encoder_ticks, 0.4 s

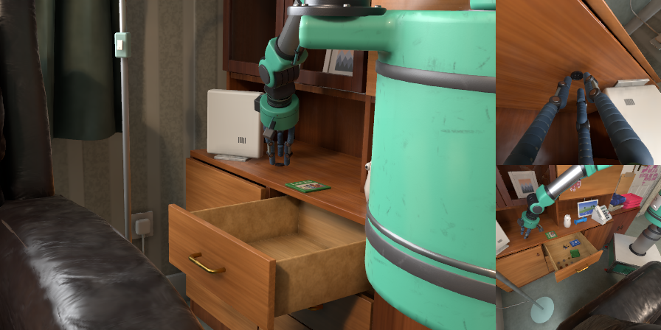R joints -24 93 -3 36 -22 27 7, 1083 422 184, 51 4 -86, -50 83 -25, 29. Torso joints 110. Camera -642 167 574, 95 19 -23, 20 -98 2
1771,3106,2012,2453,1800,2358,2125,29,110

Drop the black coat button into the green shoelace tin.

1766,3060,2030,2505,1783,2343,2148,0,110
